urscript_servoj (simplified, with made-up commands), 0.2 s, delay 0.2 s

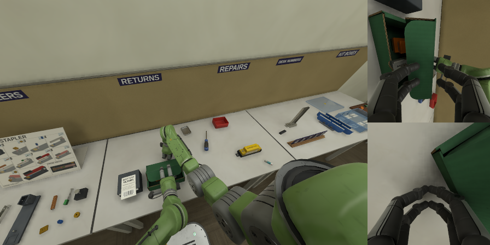R joints -16 18 27 51 147 115 8, 564 -41 31, 0 9 -100, -87 50 5, 0, tips 19 -7 146, 18 6 146, -18 5 146, -18 -7 146. L joints -64 -34 28 111 99 91 36, 401 -10 159, 87 0 -49, 49 0 87, 36, tips 18 25 146, 18 -27 147, -18 -27 147, -18 26 146. Torso joints 761. Base. Camera 110 -22 810, 68 -20 -71, -28 -96 0
right: servoj([-0.2708, 0.3103, 0.4629, 0.8819, 2.5648, 2.0001, 0.1372])
right: rq_move(255)
right: set_thumb([0.019, -0.007, 0.146])
right: set_index([0.018, 0.006, 0.146])
right: set_middle([-0.018, 0.005, 0.146])
right: set_ring([-0.018, -0.007, 0.146])
left: servoj([-1.1162, -0.5885, 0.4899, 1.9362, 1.7359, 1.5798, 0.6342])
left: rq_move(183)
left: set_thumb([0.018, 0.025, 0.146])
left: set_index([0.018, -0.027, 0.147])
left: set_middle([-0.018, -0.027, 0.147])
left: set_ring([-0.018, 0.026, 0.146])
set_torso([0.761])
set_base([0.000, 0.000, 0.0000])

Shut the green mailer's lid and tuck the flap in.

right: servoj([-0.2713, 0.2959, 0.4649, 0.8945, 2.5669, 1.9934, 0.1423])
right: set_thumb([0.019, -0.003, 0.144])
right: set_index([0.018, 0.005, 0.145])
right: set_middle([-0.018, 0.001, 0.144])
right: set_ring([-0.018, -0.003, 0.145])
left: servoj([-0.9145, -0.5188, 0.6028, 1.8752, 2.0166, 1.7589, 0.2877])
left: rq_move(179)
left: set_index([0.018, -0.028, 0.147])
left: set_middle([-0.018, -0.029, 0.148])
